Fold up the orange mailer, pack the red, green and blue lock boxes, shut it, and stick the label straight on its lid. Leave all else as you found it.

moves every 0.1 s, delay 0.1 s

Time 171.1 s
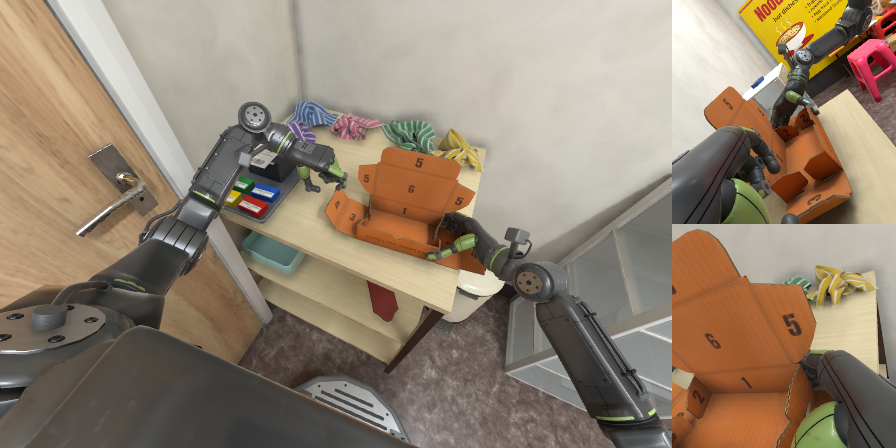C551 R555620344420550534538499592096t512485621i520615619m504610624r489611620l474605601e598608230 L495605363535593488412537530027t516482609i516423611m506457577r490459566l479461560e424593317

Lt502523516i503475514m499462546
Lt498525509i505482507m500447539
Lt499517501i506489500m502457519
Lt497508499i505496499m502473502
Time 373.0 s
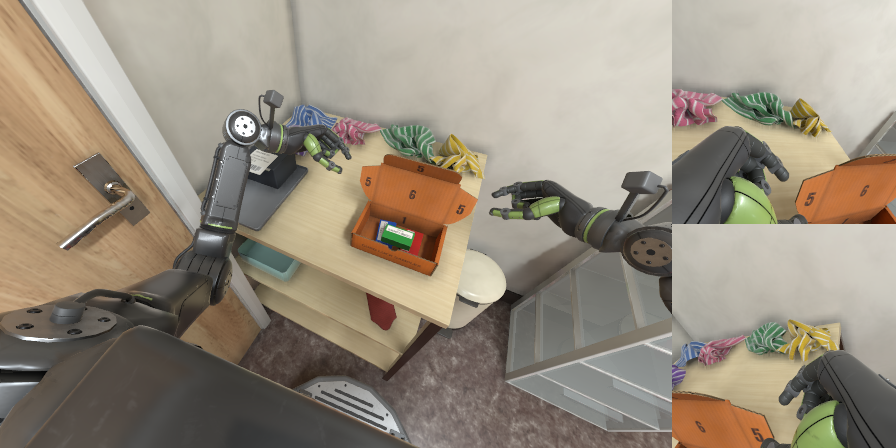C551 R578590341424553538545500590021t515521624i516572625m506543575r490540566l478539560e619583227 L504591374577554465459499409022t515479624i515428625m506456574r490460566l478461559e436606308

L508503503
hold
L499499499
hold
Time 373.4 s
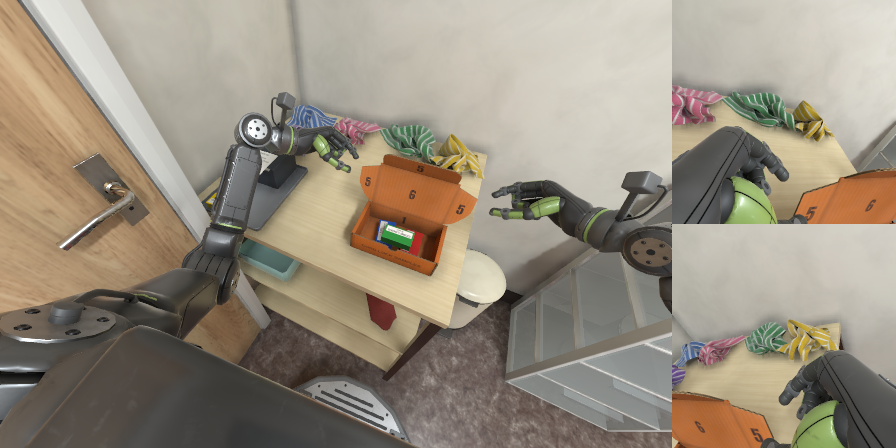C551 R578590341424553538545500590021t515521624i516572625m506543575r490540566l478539560e618583227 L507592375577554465459499409022t515479624i515428625m506456574r490460566l478461559e437606309

R498500501 L501500500
R496503504 L504502500500501499500
R493505506500499500500 L508504499
R489507508 L511507498500501500500
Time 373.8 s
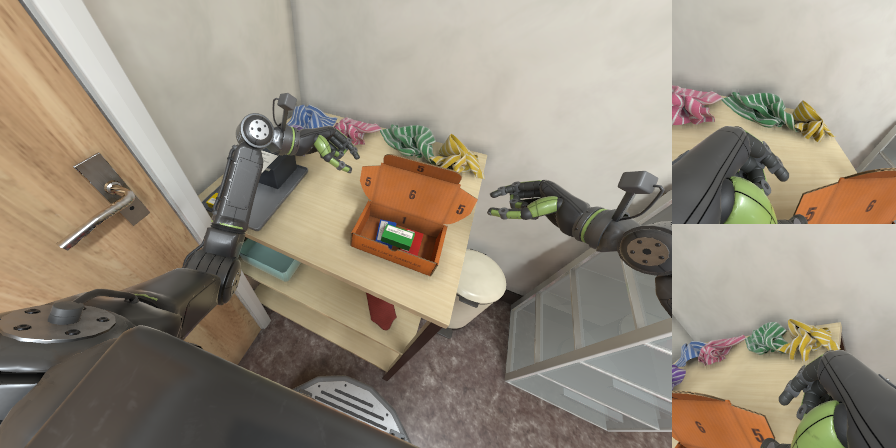C551 R577592342424553537544500590021t515521624i516572625m506543575r490540566l478539560e617585229 L509593375577553465459500409022t515479624i515428625m506456574r490460566l478461559e439607309

R486508508500499500500 L512508496
R486509508 L513508494500501500500
R487507506 L511507493
R489505503 L508506495
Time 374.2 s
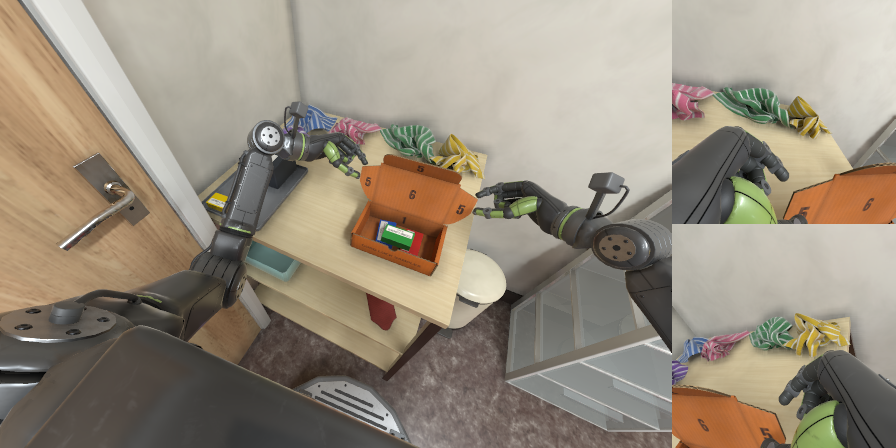C551 R572596346423553536543501590021t515521624i516572625m506543575r490540566l478539560e615588233 L514597373576553464457499410022t515479624i515428625m506456574r490460566l478461559e441608307

R492503501 L506503496
R496501500
hold
hold
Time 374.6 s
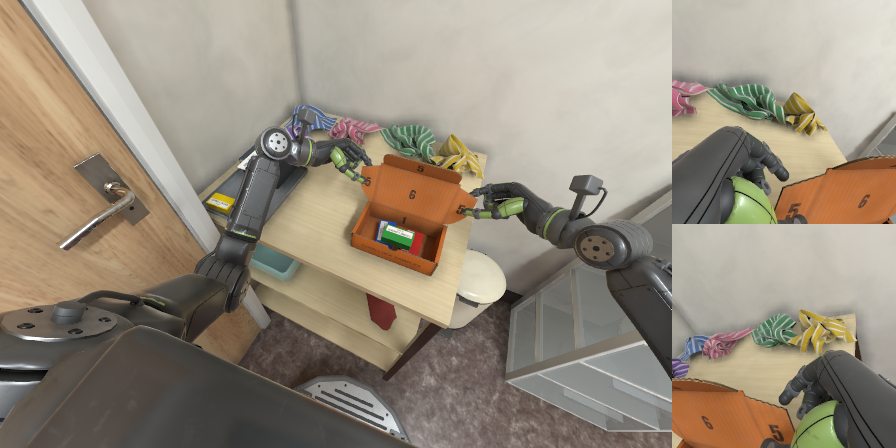C551 R569597347423553536543500590021t515521624i516572625m506543575r490540566l478539560e614589234 L517598372577553464457499410022t515479624i515428625m506456574r490460566l478461559e442609306

Rt500505500i499496500 Lt500495500i500504500
hold
Ri500496500 L499499499i500504500
Rt500504500i500496500 Lt500496500i500504500
Ri500496500 Li500504500
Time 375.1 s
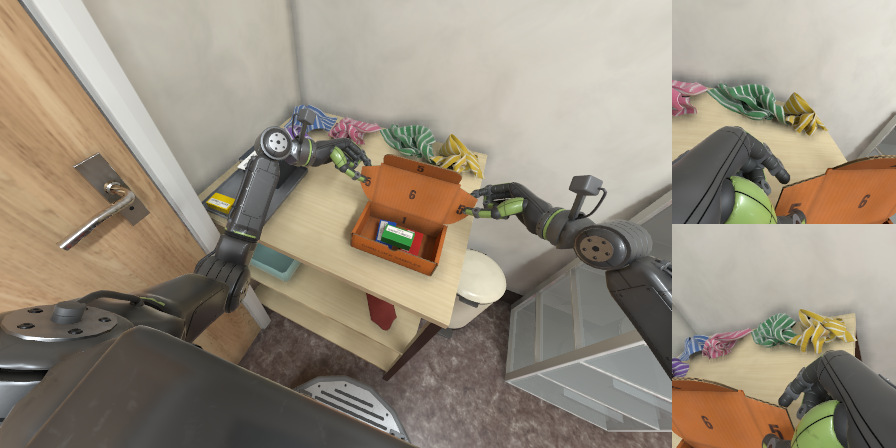C551 R569597347423553536543501590015t515526624i515569625m506543575r490540566l478539560e614589234 L517598372577553464457499410015t515474624i516432625m506456574r490460566l478461559e442609306

Rt500503500i500496500 Lt500496500i500504500
Rt500503500i500496500 Lt500496500i500504500
Rt500503500i500495500 Lt500496500i500504500
Rt499503500i500495500 Lt500496500i500505500
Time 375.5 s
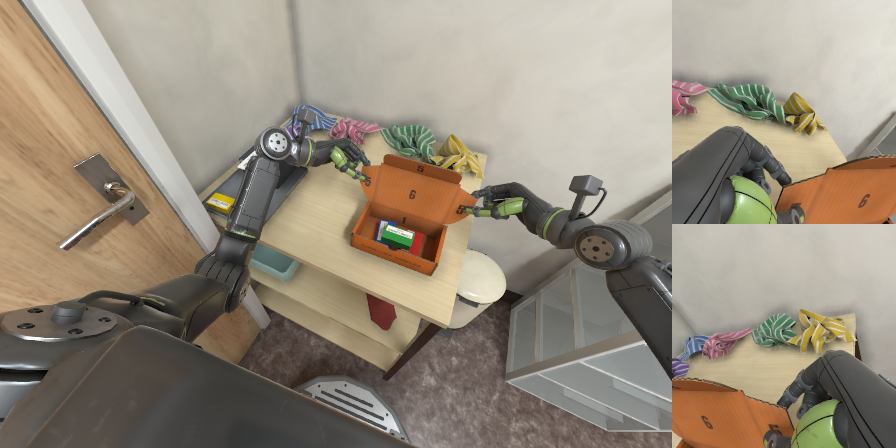C551 R569597347423553536543501590009t515530624i515564625m506543575r490540566l478539560e614589234 L517598372577553464457499410008t515470624i516437625m506456574r490460566l478461559e442609306

Rt499503500i500495500 Lt499496500i500505500
Rt500503500i501495500 Lt499496500i500505500
Rt500504500i500495500 Lt500496500i501505500
Rt500504500i500495500 Lt500496500i500505500
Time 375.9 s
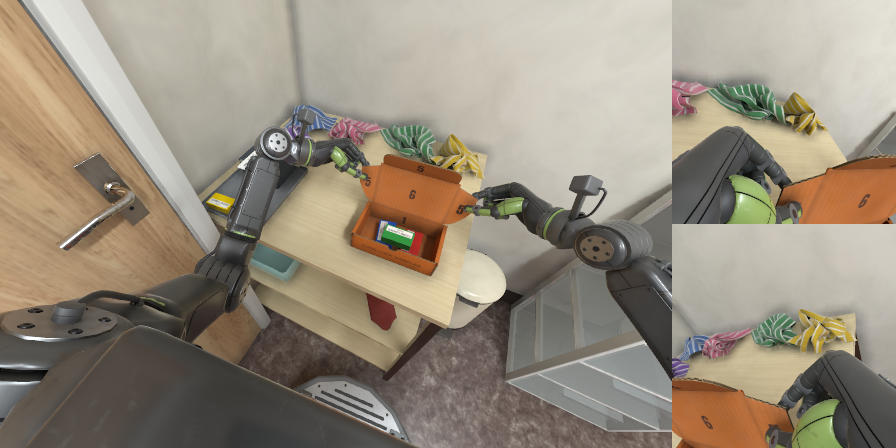C551 R569597347423553536543501590002t515534624i516557626m506543575r490540566l478539560e614589234 L517598372577553464457499410000t515465624i516443626m506456574r490460566l478461559e442609306

Rt500504500i501495500 Lt500496500i500505500
Rt500504500i501495499 Lt500495500i501505500
Rt500504500 Lt500497499
Rt500502499i500496499m500500499 Lt501491497i502510496m500500498r500500498l501499498
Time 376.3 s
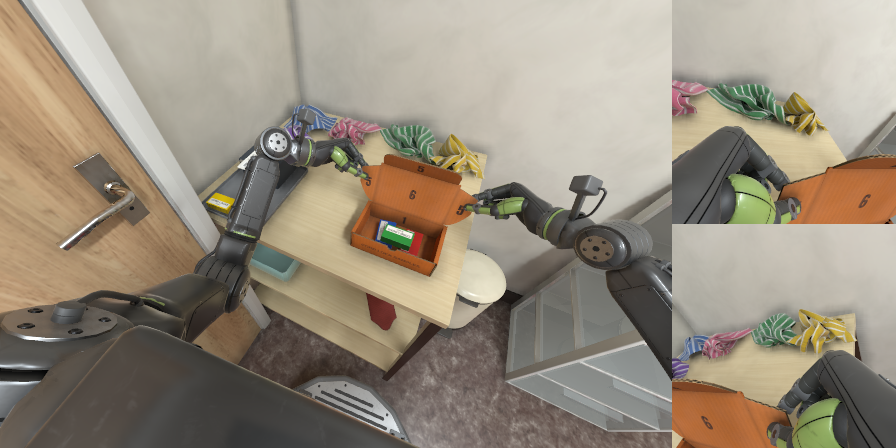C551 R570597347423553536543501590000t515537624i517553626m506543575r490540566l478539560e614589234 L517598372577553464457499410000t515462625i516447626m506456574r490460566l478461559e442609306

Rt501509497i501490497m500500498r500500498l501500498 Lt502484493i503514493m500500497r500500497
Rt502515494i503484493m500500497r500500497 Lt502481492i503514493m500500497l501500497
Rt502516494i503483493m500500497r500500497l501500497 Lt501479493i502517493m500500497r500500497l501500497
Rt502517494i503483493m500500497r500500497 Lt500482494i499519492m500500497r500500497
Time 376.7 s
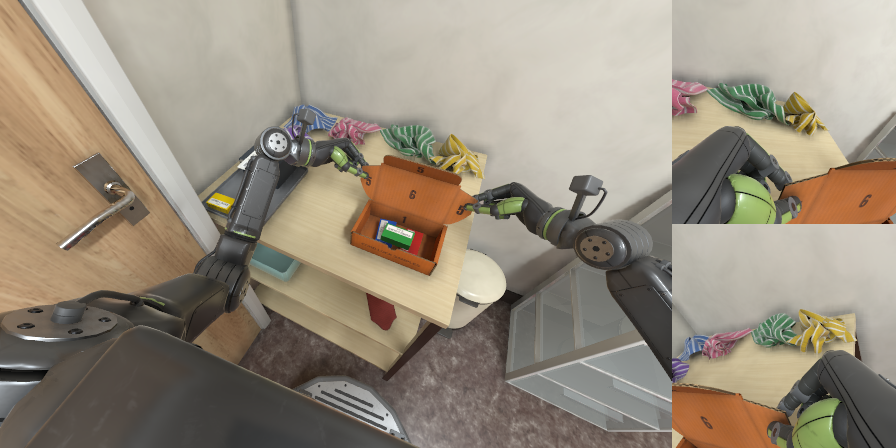C551 R569597346423553536543501590000t515538624i517551625m506543572r490540564l479539558e614589234 L517598372576553464457499410000t517460624i522448626m506456571r490460563l479461557e442609306

Rm500500497r500500497l501500497 Lm500500497r500500497l500500498
Rm500500497r500500497 Lt502483493m500500497r500500497l500500498
Rm501500497r500500497l500500498
Rm501500497r500501497l500500498 Lm500500497r500499497l500499498
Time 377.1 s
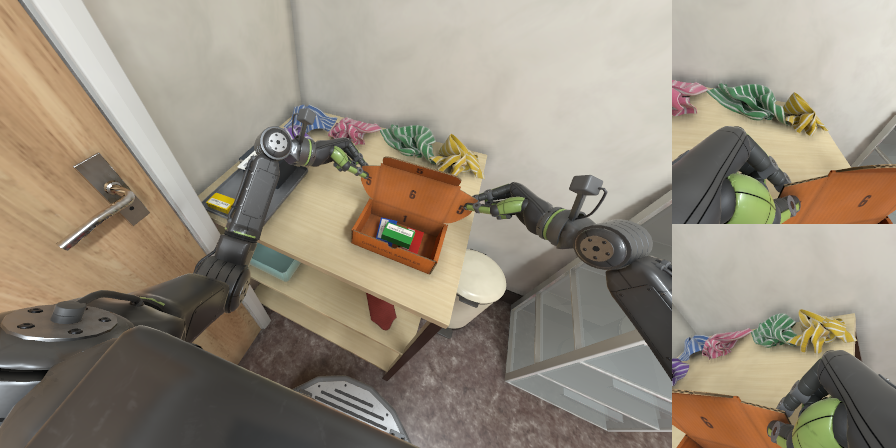C551 R569597347423553536543501590000t515538624i517551625m506543568r490540560l479539555e614589234 L517598372577553464457499410000t515460624i517448626m506456567r490460560l479461554e442609306

R498499498500503499500 L499500498500497500500
R496499495500510499500m500500497r500501498l500501498 L498499495500490500500m500500497
R495499492500515500500 L497499491500484501500m500499498r500499499l500499499e502516478
R494499491500517500500 L496499489501482500500
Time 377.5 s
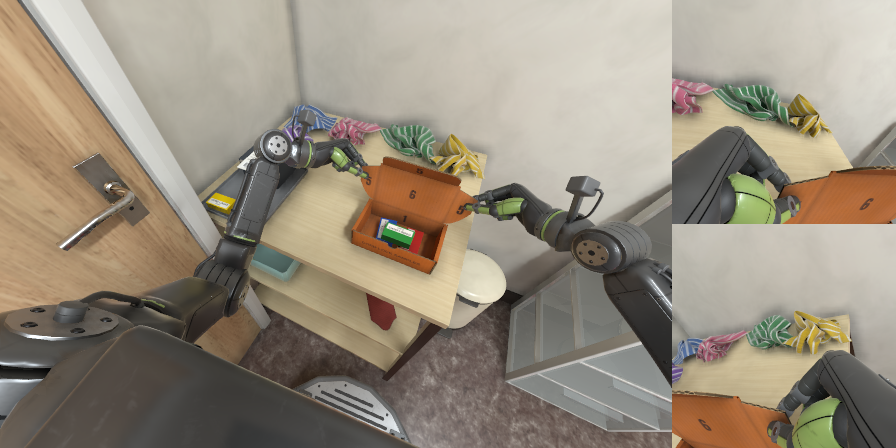C551 R569597345428553544552500585000t515539624i517551625m507543565r490541557l479540552e612592231 L516598371580553472467499406000t515460624i517448626m506456564r490459557l478460552e442613301

R493499491500518500500m500501499r499501499l500501499 L497499490501482500500
R493499492500519500500 L498500490500482500500t503482493r500499499l500499499e497511480
R493499492500519500500 L499500490500483500500e493509483
R492499492500518500500m500501499r500502499l500501499 L499500489500483500500e495508483
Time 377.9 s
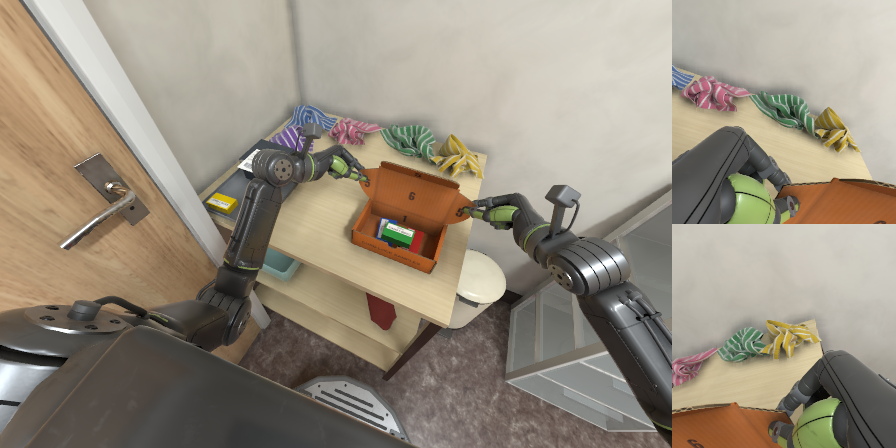C551 R567597343442553562573500568000t514539624i517551626m507544563r490541556l478541551e604603231 L515597369584553495494500400000t514460624i517448626m506455563r490458556l478458551e441618292

R491499492501518500500 L500500488500482500500e500507483
R491499493501518500500 L501500488500482500500e504507484
R490499493500518500500 L502501488500483500500t505483493r499499500e507507485
R489500493500518500500 L503502487500483500500e509506487
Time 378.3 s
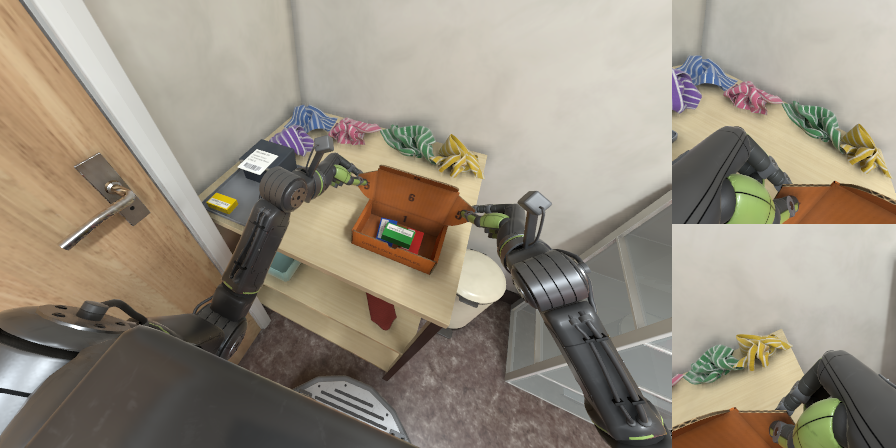C551 R566597340461553575589500546000t514539624i517551626m507545563r490543556l478542550e592611234 L514597365583553518522500402000t514460624i517448626m506455563r490458556l478458551e442621285

R489500494500518500500 L503501487500482500500e511505488
R488500495500518500500 L503502488500483500500e513503490
R486500495500516500500 L505502487500485500500e511502492
R484501495501511500500 L507503485500489499500e505501494
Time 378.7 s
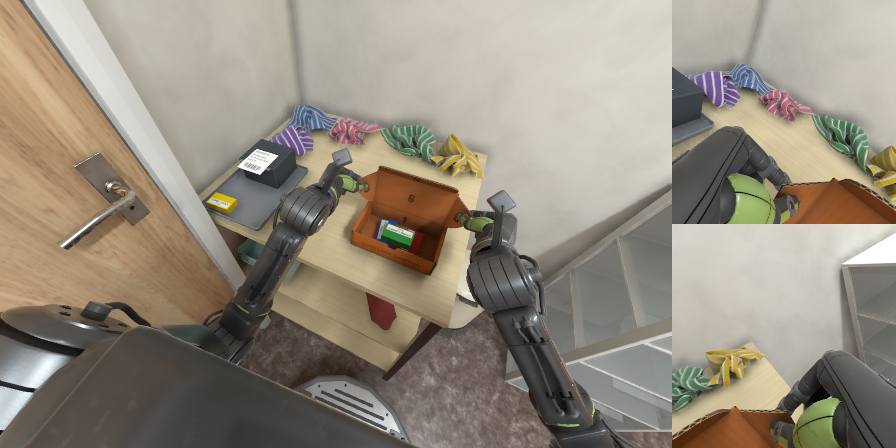C551 R563597338483552583598500520000t514540624i517552626m507545563r490543556l478542550e579617241 L514597362575553540547500412000t515459624i517447626m506455563r489457556l478458551e446623280

R482502496502508500500t505515494 L509504484501492498500e502501495
R480504497503509500500 L511505484502491498500e503502494
R480504498504509500500 L511506485501491498500e505502495
R483504500503507500500 L511506487501494498500e504501496
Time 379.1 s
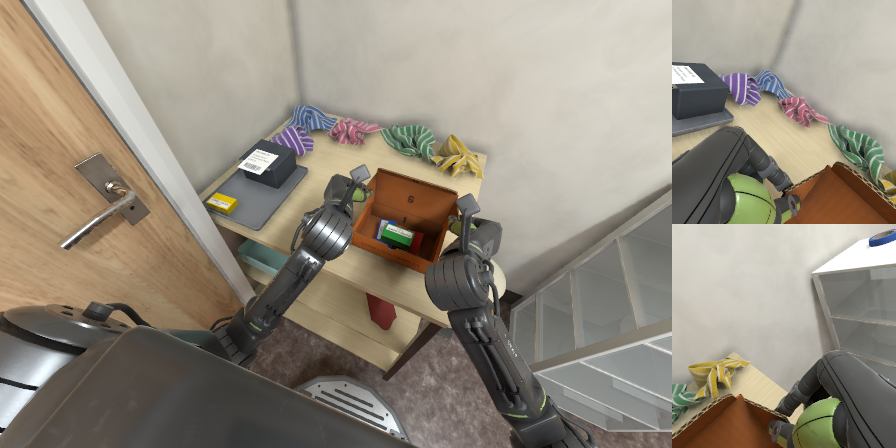C551 R557598336496549587600500504000t516539624i516552626m507545563r490543556l478542550e569619243 L516598356569549553560500420000t517461624i517447626m506455563r489457556l478458551e447624278

R486504499502503500500 L509507488501497498500e501501495
R487505498502500500500 L507508489
R488507496503498501500 L505510489501502498500
R490510495503497501500t501516494 L503512488501504497500t500483494
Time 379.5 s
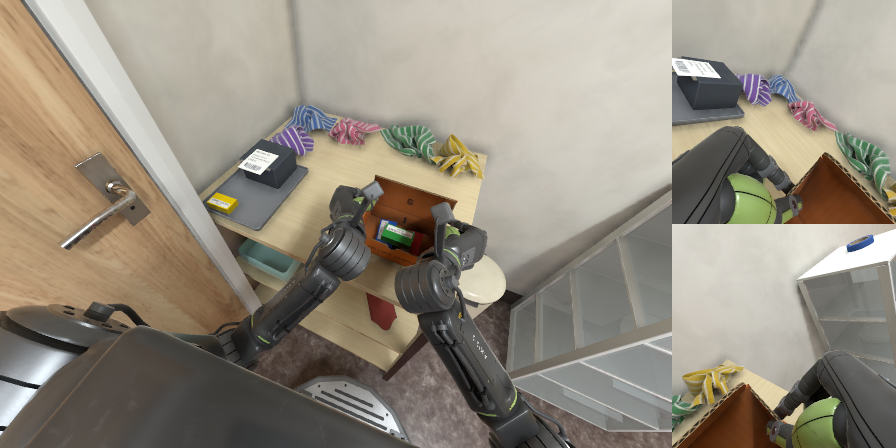C551 R554599335503545589600499497000t517539624i516554626m507545563r490543556l478542550e566621242 L517600353567545559566500424000t518460624i517445627m506455563r489457556l478458551e446624275

R491511494504495500500 L502514488502505497500
R492513494505494501500e513502481 L501515490502506496500
R494514494505493501500e515501480 L500516491502507496500
R494515494505492501500 L500517492502508496500
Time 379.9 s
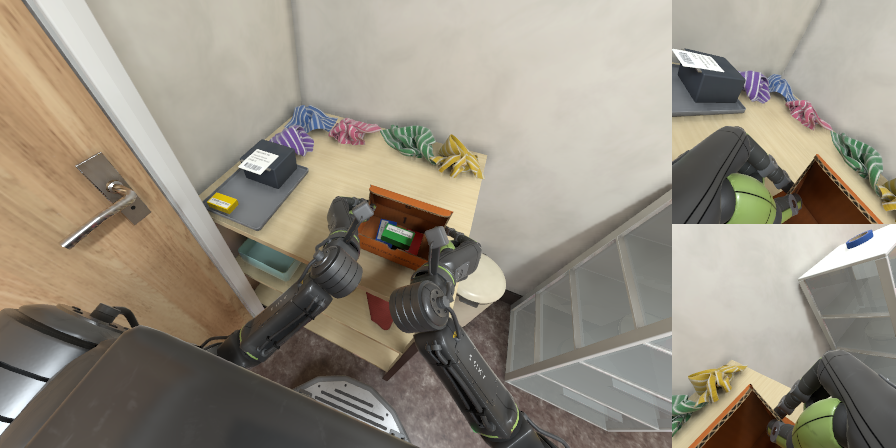C551 R552603331500538593600499501000t516539624i516555627m507545563r490543556l478542550e570622234 L516604349572538558563501422000t517460624i517443627m506455563r489457556l478458551e438625269

R495515495504492501500 L499517493501508496500
R496514496503492501500 L499516494501507496500
R496514496503493502500 L499516495501506496500e479496494
R497514497503494502500 L499515496501506497500
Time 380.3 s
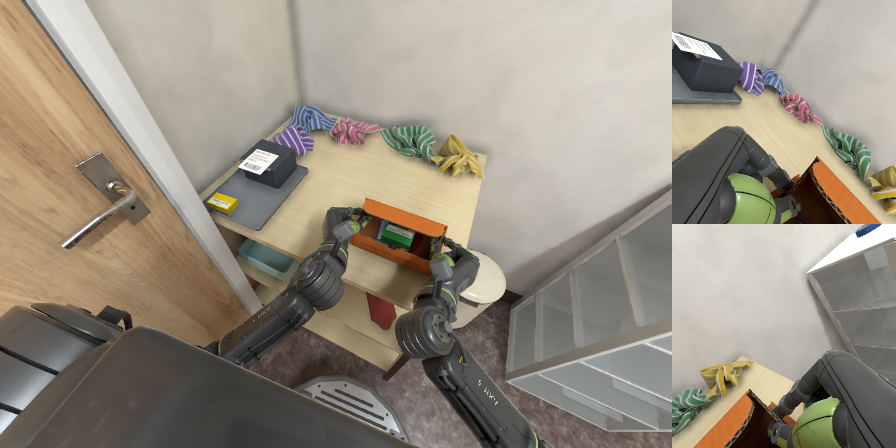C551 R552608328492530595600499508000t515538624i516555627m507545563r490543556l478542550e575622226 L514609347578531554557501418000t516461625i517443627m506455563r489457556l478458551e428624265

R498513498502495501500 L499513497500505498500
R499509498 L499510498
R500507498 L500507499
L501505499
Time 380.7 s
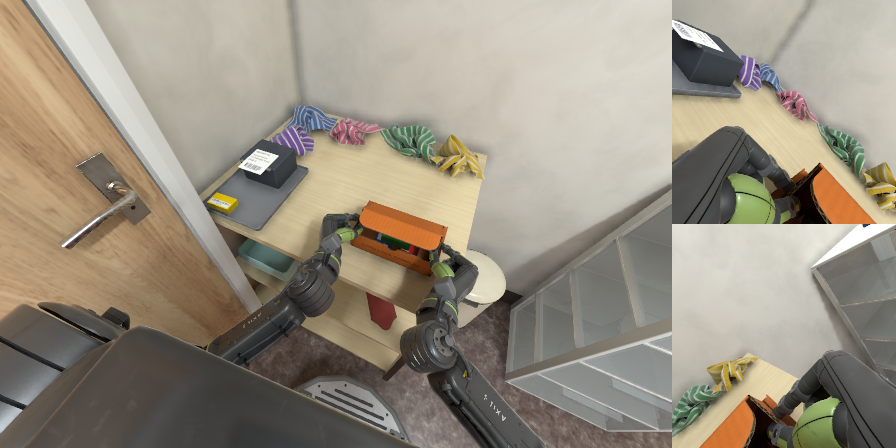C551 R552611327489526596599499512000t514537624i517555627m507545563r490543556l478542550e578621222 L513612347581527552554501416000t515460624i517443627m506455563r489457556l478458551e425623263

hold
R499503500 Lt505484494
hold
R501500500500500500500
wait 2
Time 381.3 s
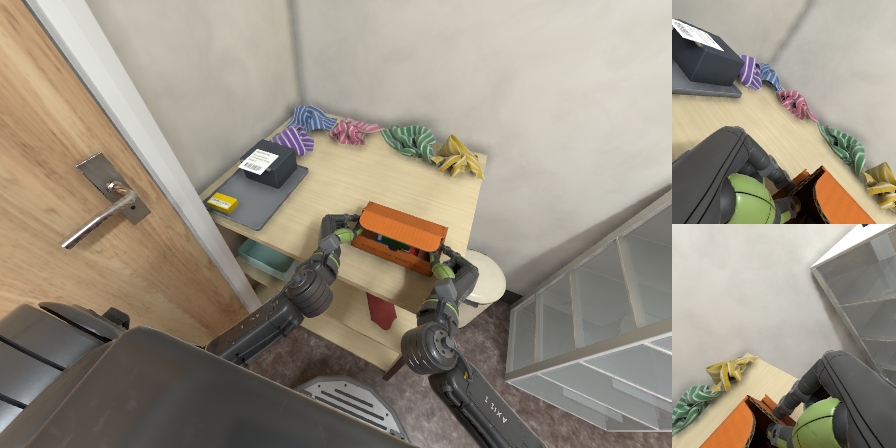C551 R552611327490526596599499511000t515537624i517554626m507545563r490543556l478542550e577621222 L512612346581527552554501416000t515461625i518445627m506455563r489457556l478458551e425623263

hold
Rt502512496i502487495
Rt500503499i500497499
Rt500499500i500502500
Rt500497500i499503500
Rt500494500i499508500m500500501r500499501l500500501
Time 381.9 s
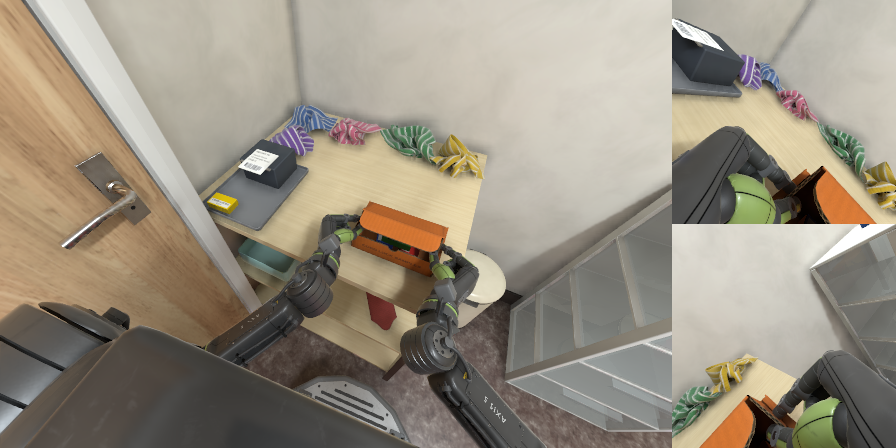C551 R552612327489526596599499511001t515534625i516556626m507545563r490543556l478542550e578621222 L512612346581527552554501416000t515461625i518445627m506455563r489457556l478458551e425623263

Rt501488499i499514498m500499505r500498504l500499503
R500499501i499513498m500499504l501497504
Rt500492499i499506499m500499507r500499506l501499504
R500499497499499500500t500499500i500499500m499500506
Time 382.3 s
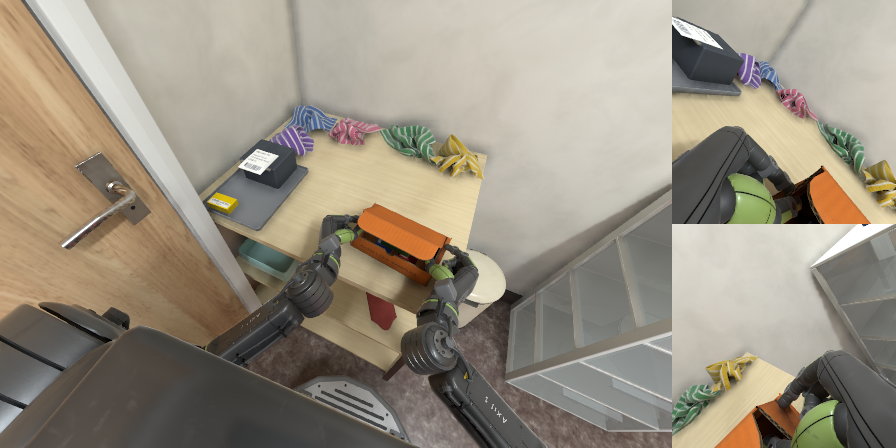C551 R552612327489526596599499512019t515523624i515570625m507544568r490541560l478540554e578621222 L513612346581527551553500415000t517461625i518447626m506455563r489457556l478458551e425623263

R501498486499498501500t500504501i500497501m499500506r500500502l500500502
R503494474m500500503r500500502l500500502
R507485466t500504500i500498500m500500502r500500502e513494476
R511478466t500506500r500500502l500500502e516492478 Lt503481493
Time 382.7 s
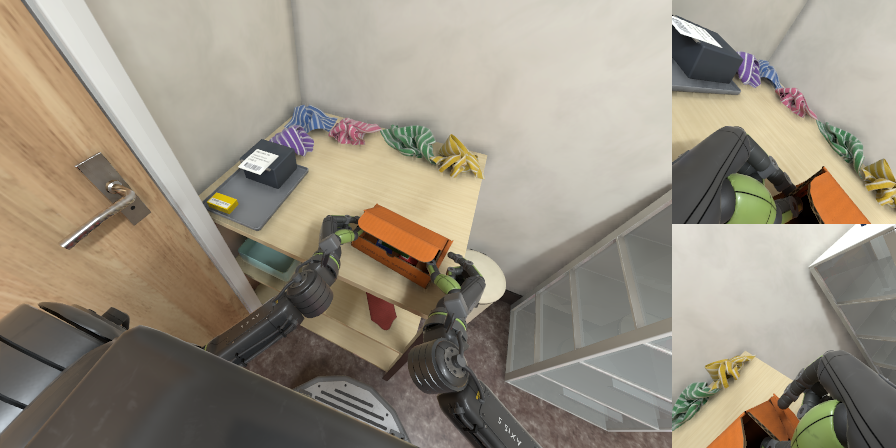C551 R553609317487527595599500514021t515519625i515567626m506543573r490541564l478540557e581620214 L514613345582527550552500415000t519465626i518452625m506455563r489457556l478458551e425623263

R512477473t500510499r500500502e514492484 Lt501478492i502513494
R507482484t500508499e509494491
R503490494t500501499r500499501l501500501
hold
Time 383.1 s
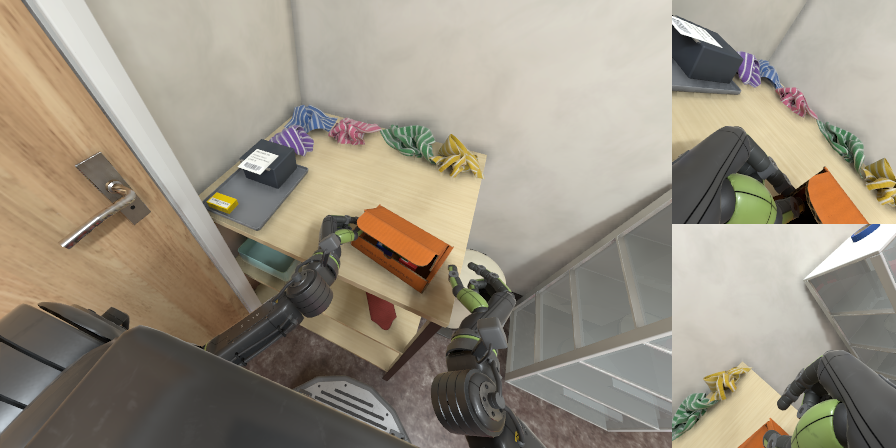C551 R556601309487527595599500514011t515529624i515566625m506544574r490541566l478540559e585617210 L513613346582528551553500415000t518463625i517450625m506455563r489457556l478458551e424623264

hold
Rt500499500l500499501 L500502501500500500500
Lt500480493
hold
hold
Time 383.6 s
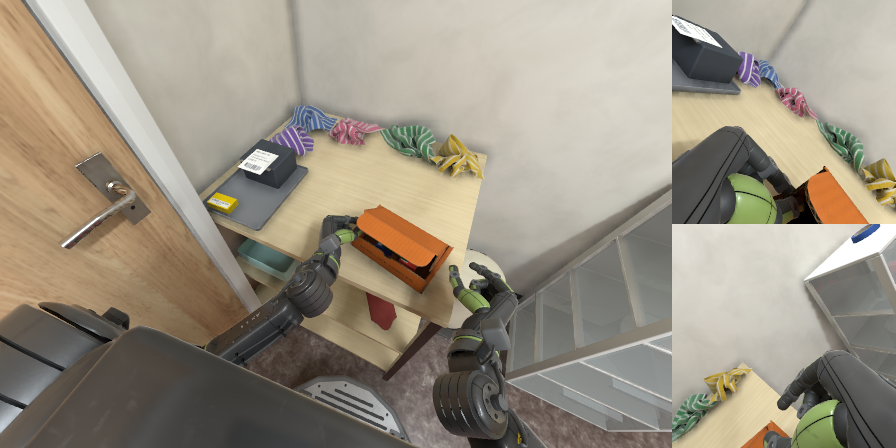C551 R556601309487527595599500513012t515528624i515566625m506544574r490540566l478539560e585617210 L513613346582527551553500415000t518463625i517450625m506455563r489457556l478458551e424623263

hold
R501500502
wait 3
Rt500499500i500501500
Rt500489502i499514501m500502508r500500502 Lt499480492
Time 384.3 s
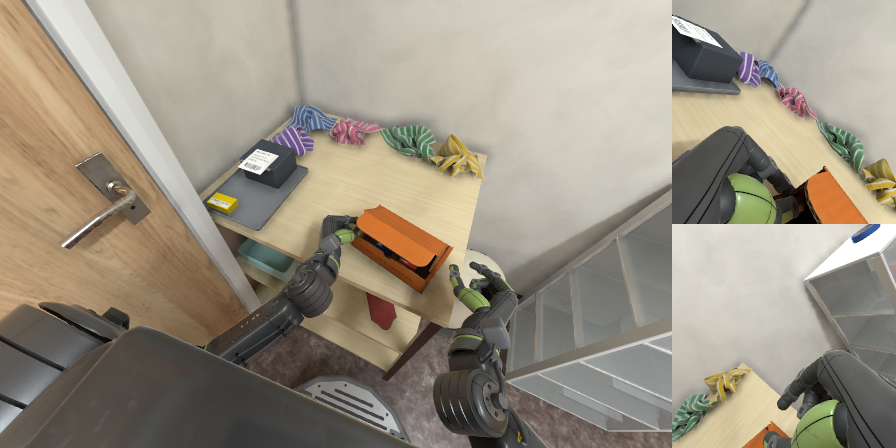C551 R556601310487527595599500513013t515527624i515567625m506544574r490540566l478539560e585617210 L513613346582527551553500415000t518463625i517450625m506455563r489457556l478458551e424623263

Rt497467500i499534497m498517529r499502517l501498507
Rt500449490i500551486m497554539r496532545l498512534
Rt500452484i503543484m497575526r495572541l494550543
Rt499469483i504524488m498568503r498580519l490580518
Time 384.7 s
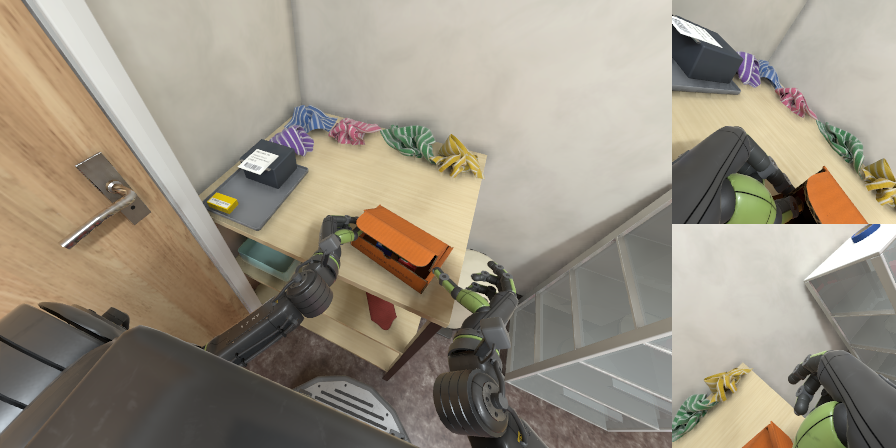C551 R556601310487527595599500514096t515478618i515617615m503593616r487571612l476552597e585617210 L513613346582527551553500415000t517462625i517450625m506455563r489457556l478458551e424623263

Rt501486490i506513492m501537492r501553496l493569492
Rt501495495
Rt501498497r501511494l500510491
Rl500506493
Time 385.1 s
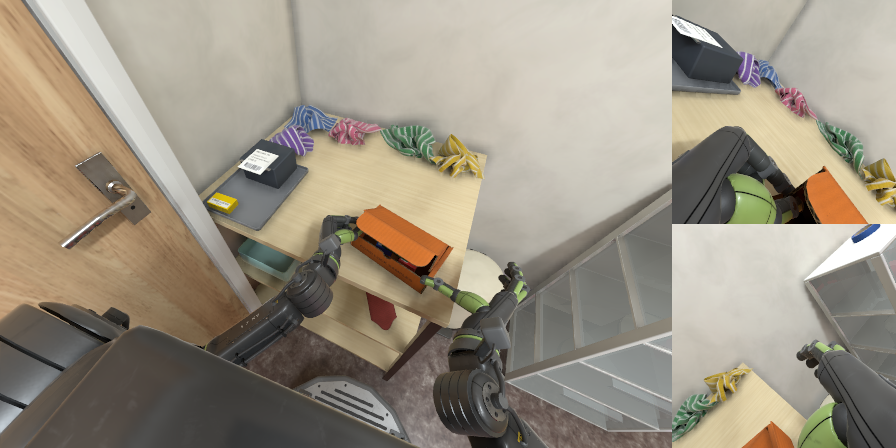C551 R556601310487527595599500513096t515464607i521629607m504630608r487625608l469621589e585617210 L513613346582527551553500415000t517462625i517450625m506455563r489457556l478458551e424623263

R500500503 L500502503 B498500500
R501500506 L501502506 B495500500
R502499508 L502501509 B492500499
R503499510 L502501511 B490500499
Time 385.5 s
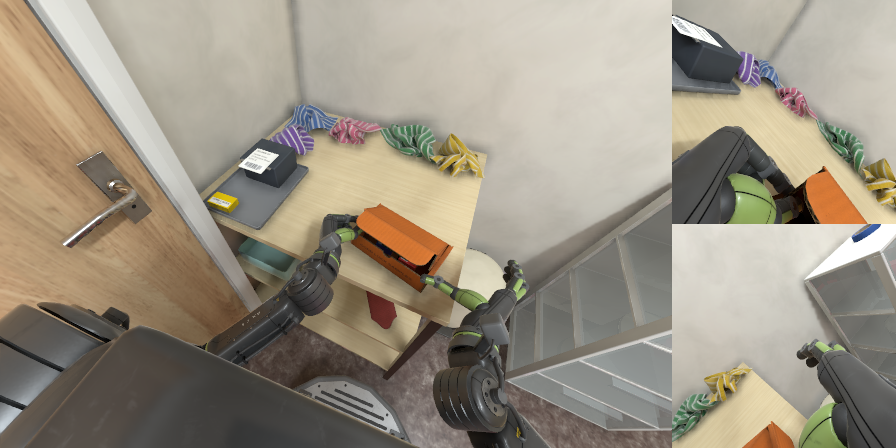C551 R557601312487527595599500514096t515464606i521630607m504630608r488630605l469625583e585617211 L513613348582527551553500415000t517462625i517450625m506455563r489457556l478458551e425623265

R504499512 L503501512 B488500499
R504499513 L504501514t498480492 B486500499
R504500513 L504501515 B486500499
R504499513e503498511 L503501514 B486500499
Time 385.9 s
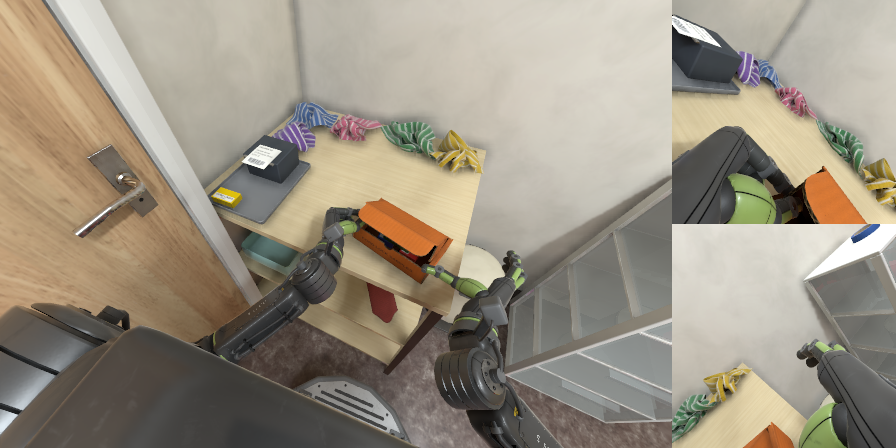C551 R559601317487527595599500514096t515464606i521630607m504630608r488630605l469625583e585618215 L515613354582527551553500415000t517462625i517449625m506455563r489457556l478458551e428623269

R504500513 L503501514 B486500499
R503500512 L503501512499499500500e504499511 B488500499
R503500510 L502501510 B490500499
R502499508 L502502508 B492500499
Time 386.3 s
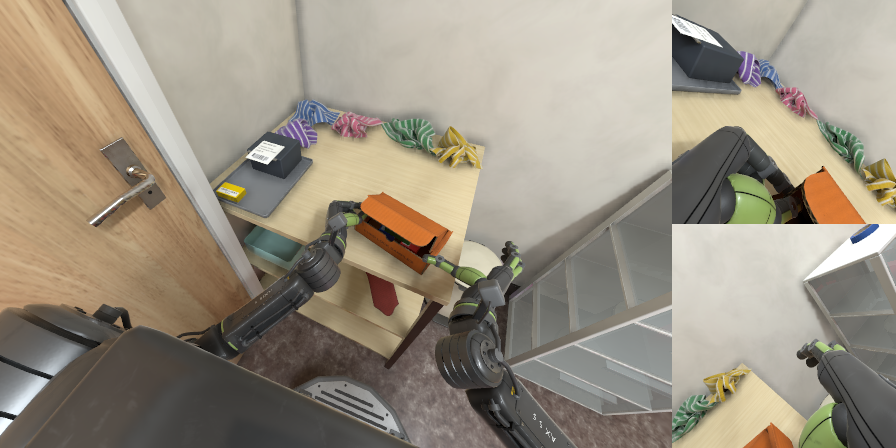C551 R560602322487527595599500514096t515464606i521630607m504630608r488630605l469625583e586617219 L517613359581527551553499415000t517462625i517449625m506455563r489457556l478458551e430623274

R501499505 L501501505 B495500500
hold
L500501502
hold
